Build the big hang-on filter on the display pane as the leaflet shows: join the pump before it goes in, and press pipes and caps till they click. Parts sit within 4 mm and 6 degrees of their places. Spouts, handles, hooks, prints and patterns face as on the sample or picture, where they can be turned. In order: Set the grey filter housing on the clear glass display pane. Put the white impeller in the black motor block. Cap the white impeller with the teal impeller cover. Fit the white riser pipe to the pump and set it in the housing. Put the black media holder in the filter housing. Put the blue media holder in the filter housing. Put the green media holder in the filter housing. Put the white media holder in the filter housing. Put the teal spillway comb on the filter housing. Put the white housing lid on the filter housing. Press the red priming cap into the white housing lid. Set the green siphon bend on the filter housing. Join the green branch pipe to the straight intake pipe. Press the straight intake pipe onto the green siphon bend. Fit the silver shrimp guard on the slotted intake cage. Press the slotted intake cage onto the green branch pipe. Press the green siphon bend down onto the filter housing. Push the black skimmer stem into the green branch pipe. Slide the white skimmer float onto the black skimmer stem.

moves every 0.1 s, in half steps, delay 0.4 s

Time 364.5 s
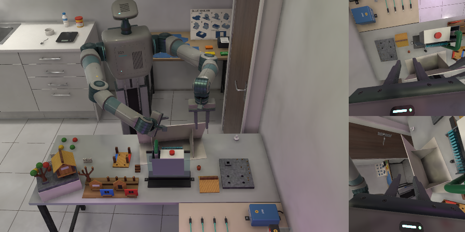C540 R480791582532559574467580451043e396739590 L528777556504600504400504500042e539727636

R505562491459468490500
R505562491461466490500 L495496503
R505562491461466492500
R507562492462466495500
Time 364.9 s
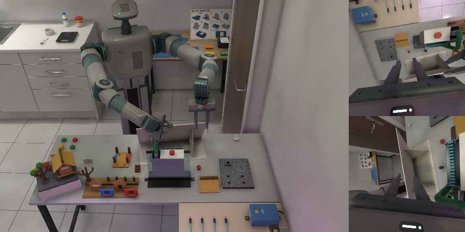C540 R481800581524570567479571433043e400738591 L528777556504600504400504500042e539727636

R507560492461466497500
R507560492461466497500
R505558491461466499500
R505558489463466499500
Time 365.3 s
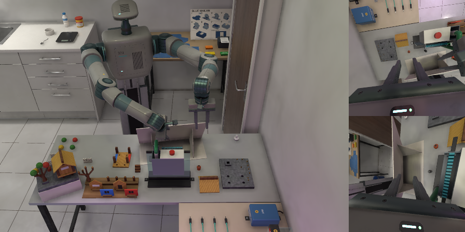C540 R483810580517582554497555417043e403737592 L528777556504600504400504500042e539727636

R505558489462466501500
R507558490462464501500
R508558488462464501500
R508558488464466502500
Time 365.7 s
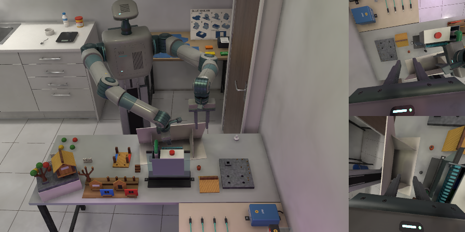C540 R484820578509592538514536408043e405736593 L528777556503600504400503500042e539727636

R507562490466468500500
R507568492473474500500
R504576493477480499500
R503580497485488500500e517566512
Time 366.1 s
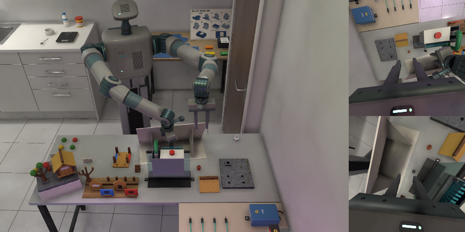C540 R486830576503598519532517407043e409735595 L528777556503600504400503500042e539727636

R500578500
R498566501
R496552501498498499500
R498534501
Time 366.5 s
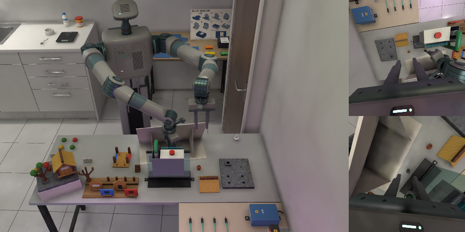C540 R487841574501600503547503412043e413738597 L528777556503600504400503500042e539727636

R497520503
hold
hold
hold
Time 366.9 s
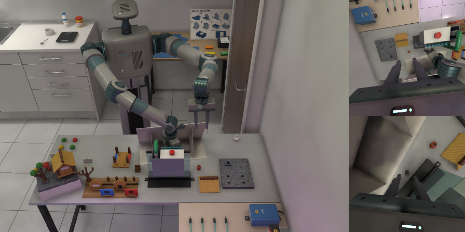C540 R487853573500600500549500413043e414747598 L528777556504600504400504500042e539727636

R498498501
hold
hold
hold
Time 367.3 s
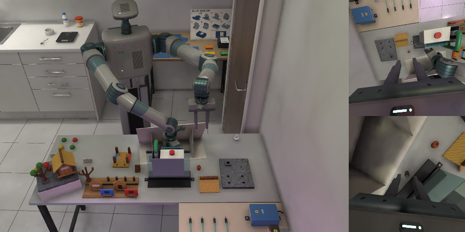C540 R487856574501600500550499413043e414749599 L528777556503600504400503500042e539727636

hold
hold
R498496501
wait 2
R498508501
R496520501
R496538501499500502500
R496546499
R498540501e511556518
R498528501e509548513
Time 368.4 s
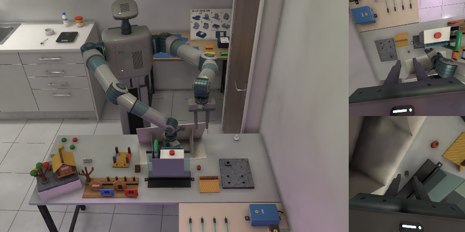C540 R488856573501600500549500413043e415750599 L528777556504600504400504500042e539727636

Re500534508
R496506501
hold
hold
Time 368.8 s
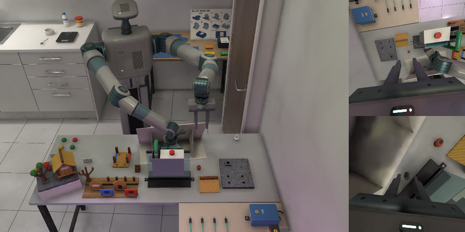C540 R488863573500600500550500413043e416756601 L528777556503600504400503500042e539727636

hold
R498498501500500500460
R498498501500500500460
R497498503500500500466
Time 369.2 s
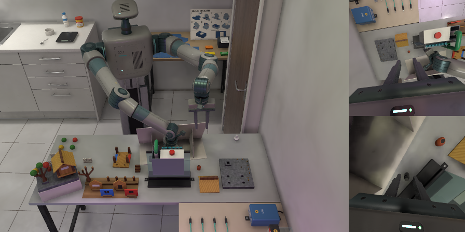C540 R487865573500600500550500413043e416759601 L528777556504600504400504500042e539727636

hold
R497496503
R498488501
R498476501
R498458501
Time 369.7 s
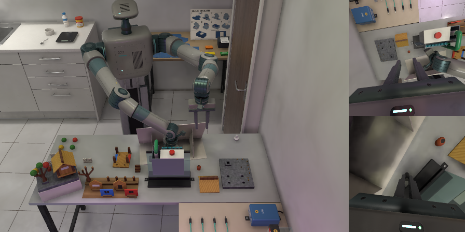C540 R487865573500600500549500413013e416759601 L528777556503600504400503500042e539727636

R497438503
R497420503
R497404503502502499500
R494398505506504500500
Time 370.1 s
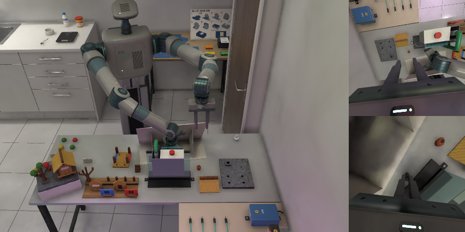C540 R488864573500600500550500413013e416758601 L528777556503600504400503500042e539727636

R492394506510506501500
R488398513518512501500
R481402515525518499500
R475408520534524500500
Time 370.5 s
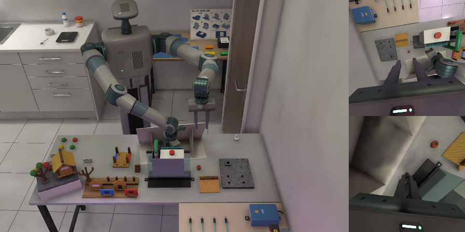C540 R488853573500600499549500413013e413750598 L528777556503600504400503500042e539727636

R474408524538528499500
R474410525542530500500
R474410525542530500500
R474408525542530500500
